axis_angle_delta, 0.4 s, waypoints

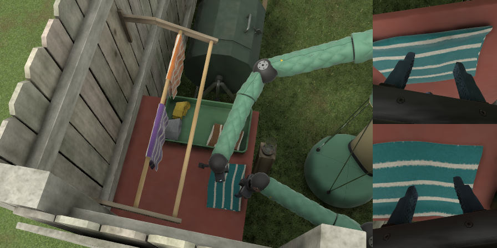R 948 -150 76, -5 0 -100, -34 -94 2, 57. L 889 -39 66, 32 -22 -92, 81 57 14, 62. Base. Camera 1178 288 1820, -10 -40 -91, -91 41 -8

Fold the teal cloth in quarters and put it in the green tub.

right position: 3.1 1.1 -2.0; rotation: 0.25 0.34 -0.90 17.4; gripper: 6.2
left position: -1.2 -2.4 -1.9; rotation: -0.25 0.32 0.91 20.4; gripper: 6.6
base: 0.0 0.0 0.0
